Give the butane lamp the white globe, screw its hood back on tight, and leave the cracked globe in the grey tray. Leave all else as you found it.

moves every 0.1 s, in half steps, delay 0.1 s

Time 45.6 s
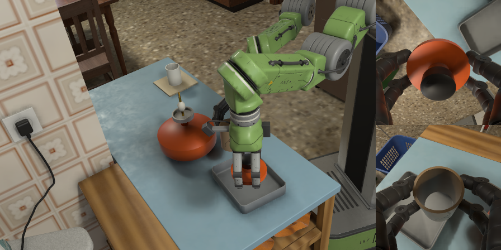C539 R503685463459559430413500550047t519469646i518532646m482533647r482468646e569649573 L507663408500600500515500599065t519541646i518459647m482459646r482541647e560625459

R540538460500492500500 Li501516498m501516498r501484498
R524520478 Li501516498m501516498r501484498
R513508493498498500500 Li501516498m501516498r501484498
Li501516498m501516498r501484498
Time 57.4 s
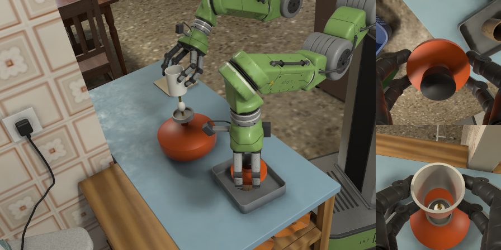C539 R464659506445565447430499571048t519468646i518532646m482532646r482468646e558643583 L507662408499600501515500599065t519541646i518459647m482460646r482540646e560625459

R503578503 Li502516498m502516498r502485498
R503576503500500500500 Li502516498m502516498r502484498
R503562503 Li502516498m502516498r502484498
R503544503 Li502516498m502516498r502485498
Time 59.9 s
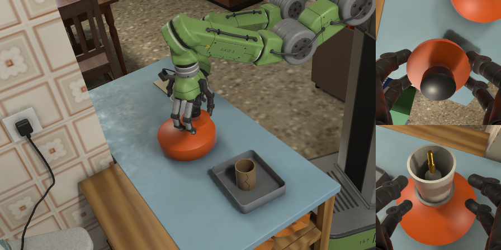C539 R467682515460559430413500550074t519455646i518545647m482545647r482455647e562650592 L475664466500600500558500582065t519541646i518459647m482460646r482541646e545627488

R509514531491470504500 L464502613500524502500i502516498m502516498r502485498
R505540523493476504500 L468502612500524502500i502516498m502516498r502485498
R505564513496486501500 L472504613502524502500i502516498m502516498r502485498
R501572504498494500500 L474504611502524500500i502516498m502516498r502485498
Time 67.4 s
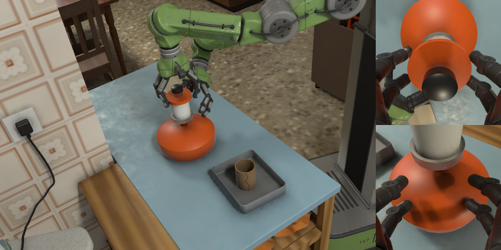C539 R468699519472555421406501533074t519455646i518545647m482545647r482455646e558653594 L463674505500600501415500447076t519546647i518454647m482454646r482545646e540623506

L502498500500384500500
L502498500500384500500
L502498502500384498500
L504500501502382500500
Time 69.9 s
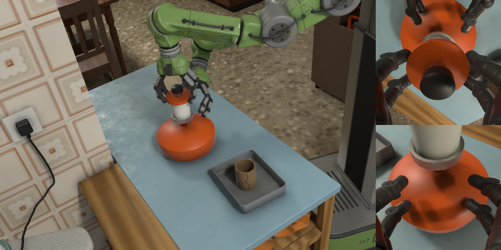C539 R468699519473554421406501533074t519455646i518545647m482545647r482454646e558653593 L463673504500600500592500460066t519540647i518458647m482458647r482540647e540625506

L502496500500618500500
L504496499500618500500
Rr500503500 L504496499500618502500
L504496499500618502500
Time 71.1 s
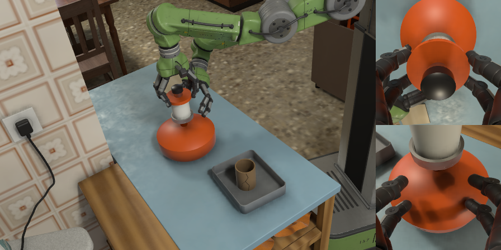C539 R468700519473554421406501533074t519455646i518545647m482545647r482454647e558653594 L463673504500600500402500479066t519541647i518459647m482459647r482541647e540621506

L506496499500618500500
L504496499500616500500
L504498499500618500500
L504496499500618500500
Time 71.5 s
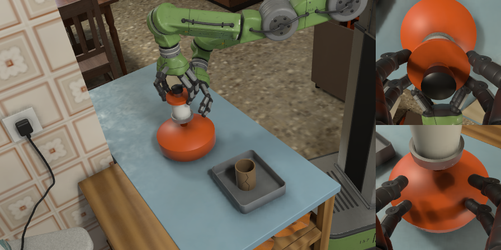C539 R468700519473554421406501533074t519455646i518545647m482545647r482454647e558653594 L463673504500600500419500558066t519541647i518459647m482459647r482541647e540619506

L504496499500618500500
Rr500504500 L504498499500618500500
L504496499500618500500
L504496499500610500500
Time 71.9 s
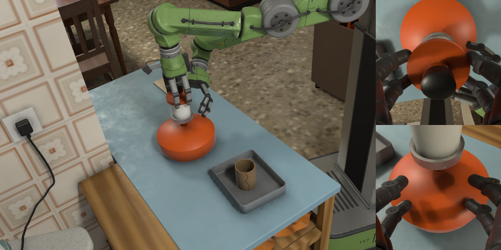C539 R468700519473554421406501533074t519455646i518545647m482545647r482454647e558653594 L463674504499600500489500599066t519541647i518459647m482459647r482541647e541617506

L504496499500570500500
L504496499500528500500
hold
hold
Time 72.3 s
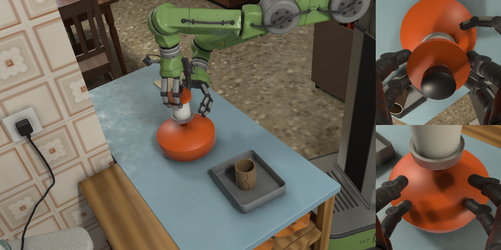C539 R468700519473554421406501533074t519455646i518545647m482545647r482454646e558653594 L463674504500600500531500595066t519541647i518459647m482459647r482541647e541616506

L504498499t500493499i500510499m500510499r500489499
Rr500505501 L504500499500494500500t500498500i500504500m500503500r500496500
L504500499500492500500t500501500i500499500m500499500r500501500
L504500499500486500500t500501500i500499500m500499500r500501500
L503500497500472500500t500502500i500499500m500499500r500502500
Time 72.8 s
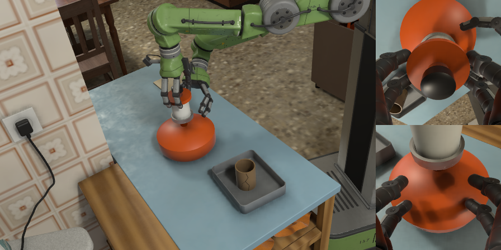C539 R468699519473554421406501533074t519455646i518545647m482545647r482455647e558653594 L463674504499600500528500596069t519542647i518457647m482457647r482542647e541616506

L503500497500452498500t500503500i500498500m500498500r500502500
L502500500500422498500t500504500i500497500m500497500r500503500
L502500500500396500500i500497500
L502500500500386500500i500498500r500502500
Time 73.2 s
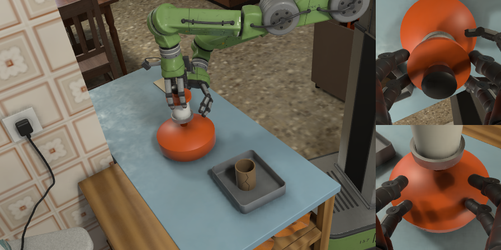C539 R468699519473554421406501533074t519455646i518545647m482545647r482455647e558653594 L463674504500600500486500599075t519546647i518455647m482455647r482544647e540617506

L502500500500382500500t499500500
Rr500504500 L502498500500382500500
L502498500500382500500t500499500
L502498500500382500500
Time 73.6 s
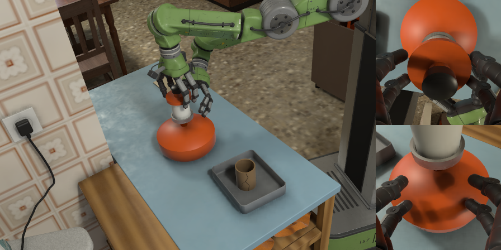C539 R468700519473554421406501533074t519455646i518545647m482545647r482455647e558653594 L463674504500600500417500556077t518547647i518454647m482454647r482546647e540620506

L502500498500384500500
L502500500500384500500
L502500500500382500500
L502498500500382500500
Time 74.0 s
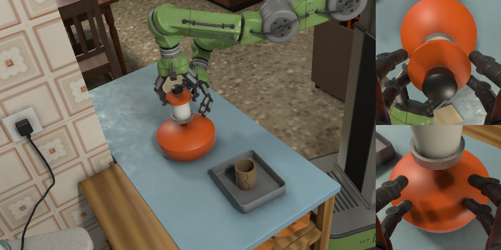C539 R468700519473554421406501533074t519455646i518545647m482545647r482455646e558653593 L463674504500600500403500476076t519546647i518454647m482454647r482546647e540622506

L502500500500382500500
L502500500500384500500
L502498500502382500500
L502498500502382500500
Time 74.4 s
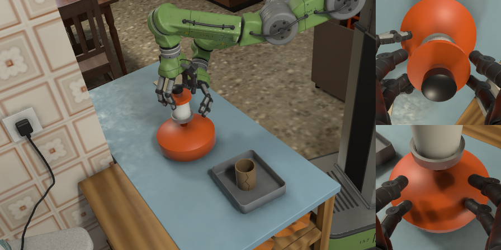C539 R468700519473554421406501533074t519455646i518545647m482545647r482455646e558653594 L463674504500600500453500412076t519546647i518454647m482454647r482546647e540624506

L502500498500382500500
L502500500500384500500
L502498500500382500500
L502498500500382500500
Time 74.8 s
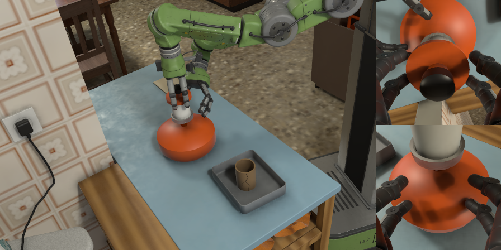C539 R468700519473554421406501533074t519455646i518545647m482545647r482455646e558653594 L463674504499600500534500406076t519546647i518454647m482454647r482546647e540625506

L502500500502382500500
L502498500502384500500
L502498498500384500500
L502500500500382500500
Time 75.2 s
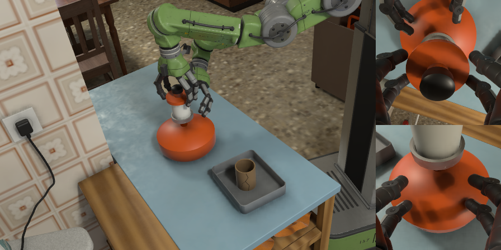C539 R468700519473554421406501533074t519455646i518545647m482545647r482455646e558653594 L463674504500600500593500463076t519546647i518454647m482454647r482546647e539625506

L502500500500390500500
L502500500500430500500
L502498500500472500500
hold
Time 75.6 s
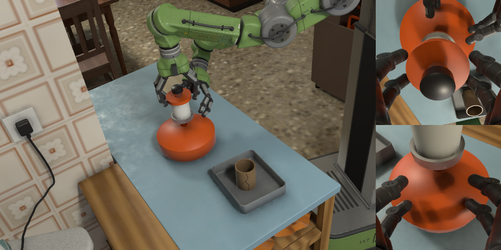C539 R468700519473554421406501533074t519455646i518545647m482545647r482455646e558653594 L463674504500600500597500524076t519546647i518454647m482454647r482546647e539626506

hold
L502496498500504500500t500498500i500502500m500503500r500497500
Rr500503501 L502494498500510500500t500492500i500508500m500508500r500492500
L502494498500528502500t500489500i500511500m500512500r500488500
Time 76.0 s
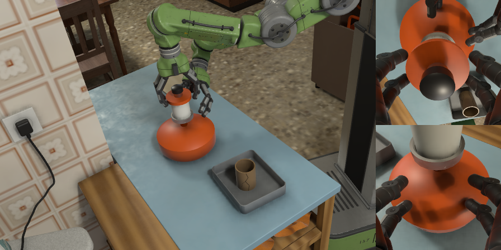C539 R468700519473554421406501533074t519455646i518545647m482545647r482455646e558653594 L463673504500600500597500523074t519545647i518455647m482455647r482544647e539625506

L502498500500552500500t500494500i500507500m500506500r500494500
L502498500500580500500t500498499i500506499m500506499r500495499
L502498500500604500500t500494499i500512499m500512499r500489499
L502500500500614500500t500490499i500516498m500517498r500484498
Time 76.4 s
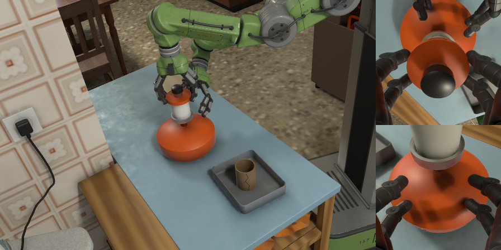C539 R468699519473554421406501533074t519455646i518545647m482545647r482454647e558653594 L463673504500600500598500480068t519542647i518457647m482458647r482541647e539625506

L502498500500618500500
Rr500504500 L504498499500618500500
L504498499500618500500
L504498499500618500500t499491499
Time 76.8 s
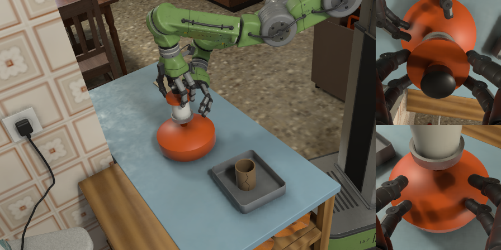C539 R468700519473554421406501533074t519455646i518545647m482545647r482454647e558653594 L463673504500600500551500414067t519541647i518458647m482459647r482540647e539624506

L504498499500618500500
L504498499500618500500
L504498499500618500500
L504498499500618500500
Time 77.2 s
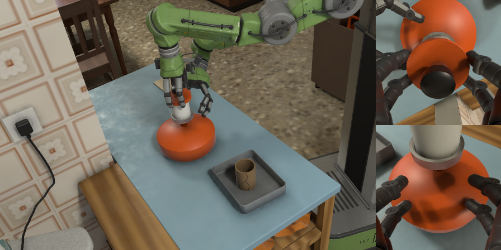C539 R468700519473554421406501533074t519455646i518545647m482545647r482454646e558653594 L463673504500600500470500405067t519541647i518458647m482459647r482540647e539623506

Rr500505501 L506498499500618500500
L505498497500616502500
L503498497500616502500
L503498497500618500500
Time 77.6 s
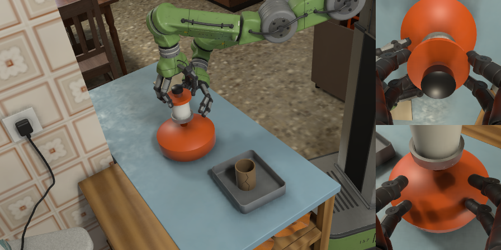C539 R468700519473554421406501533074t519455646i518545647m482545647r482454647e558653594 L463673505500600500409500459067t519541647i518459647m482459647r482541647e540621506

Rr500505500e500498498 L503498497498618500500e498494500
L503498497498618500500
L503498497500618500500
L503498497500618500500
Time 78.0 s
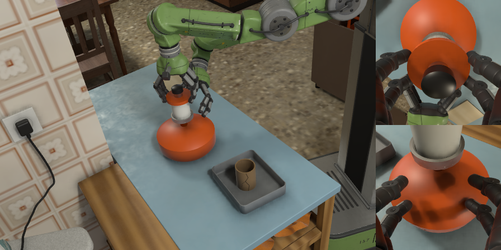C539 R468700519473554421406501533074t519455646i518545647m482545647r482455647e558653594 L463673505500600500408500540067t519541647i518459647m482459647r482541647e540620506

L503498497500618502500
L502498498500618502500
L502498498500618500500
L502498498500618500500
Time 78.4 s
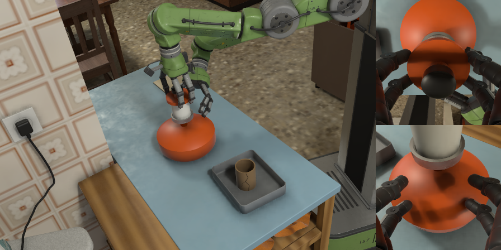C539 R468700519473554421406501533074t519455646i518545647m482545647r482455647e558653594 L463673504500600500469500595067t519541647i518459647m482459647r482541647e541617506

L502498498500610500500
L502498498500570500500
L502498498500528500500
hold
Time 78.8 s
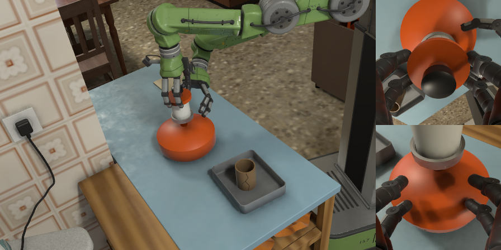C539 R468700519473554421406501533074t519455646i518545647m482545647r482455646e558653593 L463673504500600500530500595067t519541647i518459647m482459647r482541647e540615506

hold
L502500500500496500500t500492499i500511499m500511499r500489499
L502500500500494500500t500497500i500504500m500504500r500496500
Rr500504500 L502500500500492500500t500501500i500499500m500499500r500501500
